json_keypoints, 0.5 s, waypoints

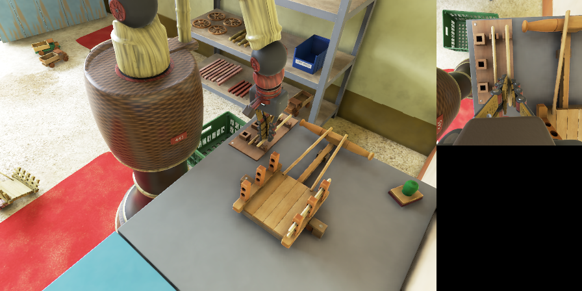R 410 190 55, -3 17 -98, 98 20 1, 6. Base. Camera 856 -344 689, -56 43 -71, 61 79 0
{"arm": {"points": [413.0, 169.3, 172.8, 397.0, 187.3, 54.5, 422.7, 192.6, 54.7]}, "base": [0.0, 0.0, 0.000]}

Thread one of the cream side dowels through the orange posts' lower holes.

{"arm": {"points": [445.4, 55.2, 186.5, 432.1, 73.6, 68.2, 452.0, 77.7, 68.4]}, "base": [-0.1, 0.0, 0.000]}
